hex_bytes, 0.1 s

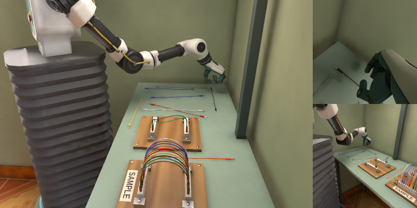R 276 471 1195, -2 99 13, 100 1 6, 8, tips 18 31 107, 18 64 108, 6 44 74, -10 41 67, -21 39 60. Base. Camera 513, 0 44 90, 100 1 0

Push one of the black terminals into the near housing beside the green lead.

8718208427FE857807E91800800800800800800800800800800800800800800800800800800
